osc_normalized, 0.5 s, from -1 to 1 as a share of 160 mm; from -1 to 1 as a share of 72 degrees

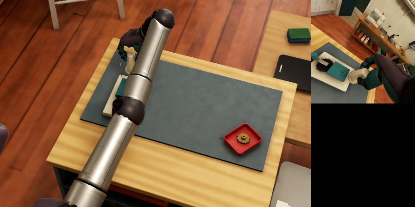R 721 94 160, 0 0 -100, -3 100 0, 24, tips 15 28 124, 24 66 125, 6 67 125, -10 43 56, -22 42 51. Base. Camera -435 -430 1555, 57 21 -80, 35 -94 0

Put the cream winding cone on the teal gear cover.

[-0.188, 0.006, -0.112, 0.000, -0.001, 0.189, 0.82, -0.006, -0.037, 0.014, 0.006, 0.017, 0.001, 0.002, 0.017, 0.008, 0.000, 0.000, 0.000, 0.000, 0.000, 0.000, 0.000, 0.000, 0.000]
